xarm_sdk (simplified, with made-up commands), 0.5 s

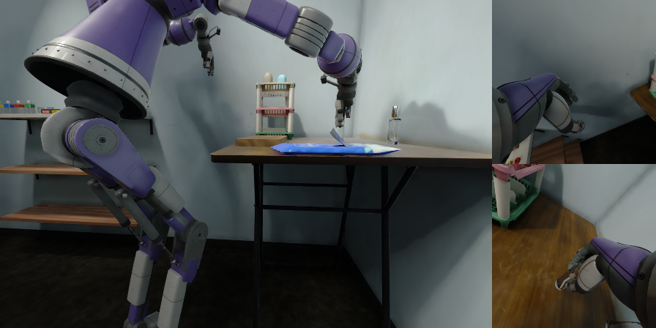R 595 -435 822, 0 0 -100, 97 24 -1, 22, tips 15 27 125, 24 62 126, 6 65 126, -10 40 61. L 525 228 1102, 0 0 -100, -82 -57 0, 43, tips 15 -18 124, 24 -75 125, 6 -76 125, -10 -40 66. Base. Camera -369 -665 806, 80 58 -16, 59 -81 0
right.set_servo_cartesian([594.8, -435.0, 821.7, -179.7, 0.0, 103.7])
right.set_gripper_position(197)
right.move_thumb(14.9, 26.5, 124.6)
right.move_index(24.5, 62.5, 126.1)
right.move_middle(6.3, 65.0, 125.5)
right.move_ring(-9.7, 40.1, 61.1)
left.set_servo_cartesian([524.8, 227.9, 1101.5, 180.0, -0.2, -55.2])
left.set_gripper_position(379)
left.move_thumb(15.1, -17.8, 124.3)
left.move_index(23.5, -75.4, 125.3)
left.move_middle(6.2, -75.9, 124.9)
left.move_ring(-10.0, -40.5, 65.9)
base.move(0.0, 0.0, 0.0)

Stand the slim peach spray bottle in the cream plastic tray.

right.set_servo_cartesian([595.8, -430.5, 839.0, -179.7, 0.0, 103.5])
right.set_gripper_position(65)
right.move_thumb(16.9, 40.4, 121.6)
right.move_index(23.1, 54.9, 124.0)
right.move_middle(6.1, 58.4, 123.3)
right.move_ring(-9.7, 41.1, 57.1)
left.set_gripper_position(384)
left.move_thumb(15.4, -17.4, 124.3)
left.move_middle(6.1, -76.0, 125.0)
left.move_ring(-10.0, -40.5, 66.0)
base.move(0.0, 0.1, 0.0)
